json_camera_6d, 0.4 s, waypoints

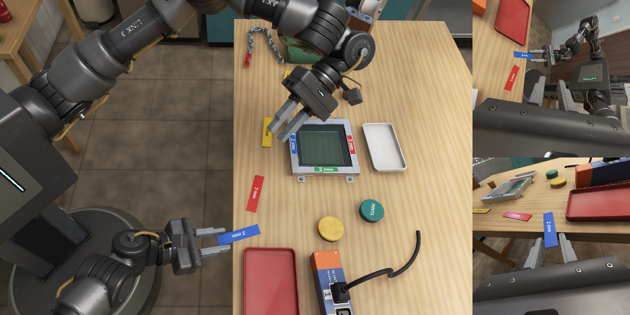R -33 190 786, 86 -1 51, 30 81 -50, 31. L 86 -53 690, -65 76 10, -67 -50 -54, 24. Camera 767, 1 -53 -85
{"right": {"position": [-0.033, 0.190, 0.786], "rotation": [0.412, -0.582, -0.701, 0.301, 0.813, -0.498], "gripper": 0.031}, "left": {"position": [0.086, -0.053, 0.690], "rotation": [0.361, 0.420, -0.832, -0.673, -0.501, -0.545], "gripper": 0.024}}

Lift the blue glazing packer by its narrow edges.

{"right": {"position": [-0.033, 0.190, 0.786], "rotation": [0.412, -0.581, -0.702, 0.300, 0.814, -0.498], "gripper": 0.021}, "left": {"position": [0.086, -0.053, 0.690], "rotation": [0.361, 0.420, -0.832, -0.673, -0.501, -0.545], "gripper": 0.024}}
